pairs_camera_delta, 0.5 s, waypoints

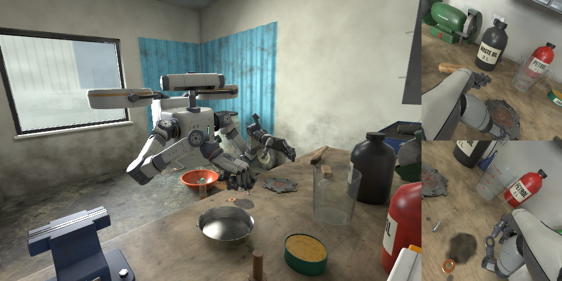R 100 165 695, 20 97 12, 88 -13 -45, 9, tips 18 29 107, 18 62 108, 7 44 70, -10 41 62, -22 39 56. L 280 65 901, -17 70 -70, -96 6 28, 96, tips 15 12 123, 21 -106 124, 4 -106 125, -13 -107 122, -28 -104 102. Camera 393, -4 -97 -24

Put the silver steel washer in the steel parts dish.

R: position x=-43 y=+17 z=-90 rotation rx=-2.0 ry=+27.7 rz=-0.8 grip=-3 thumb thumb_x=+0 thumb_y=+2 thumb_z=-1 index index_x=+1 index_y=-4 index_z=-1 middle middle_x=+0 middle_y=+0 middle_z=+0 ring ring_x=+0 ring_y=+0 ring_z=+0 little little_x=+0 little_y=+0 little_z=+0 | L: position x=+0 y=+0 z=+0
